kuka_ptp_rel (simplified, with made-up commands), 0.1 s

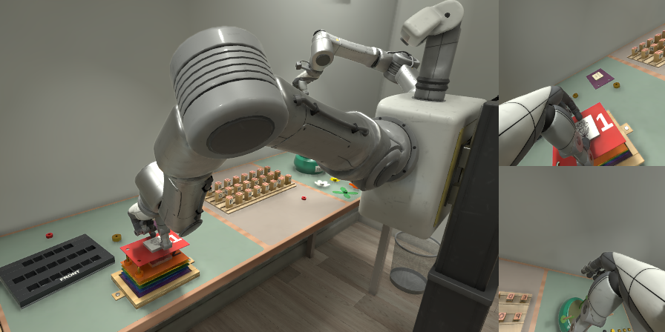R joints 86 77 -60 107 -109 94 -105, 602 -304 318, 0 0 -100, 87 -49 0, 104, tips 9 -10 133, 25 112 135, 7 113 135, -11 113 131. L joints 20 116 -64 131 20 -11 90, 447 463 103, 0 -15 -99, -100 5 0, 23, tips 15 -22 123, 18 -74 124, 7 -48 68, -11 -47 60. Torso joints 677. Base. Camera -161 834 569, 62 -70 -36, -73 -68 5

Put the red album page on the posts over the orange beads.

L: GRIP(7.6)
